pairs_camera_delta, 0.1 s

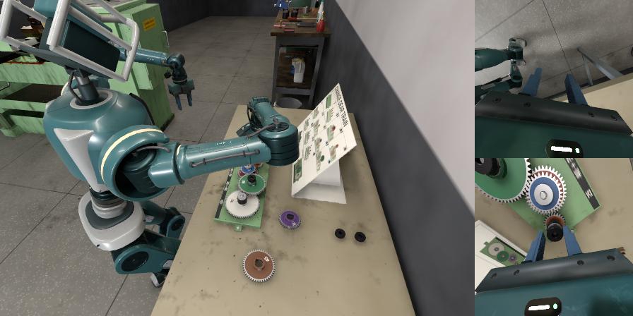R 82 -20 934, 2 75 66, -77 -41 49, 36. L -255 -258 1147, 3 75 66, 77 -44 46, 46. Base. Camera 687, -3 -75 -66

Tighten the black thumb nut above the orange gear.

R: position x=+1 y=+1 z=+0 rotation rx=-0.8 ry=-18.8 rz=-16.5 grip=-36 | L: position x=+0 y=+0 z=+0 | base forward=+0 left=+0 turn_left=+0.0
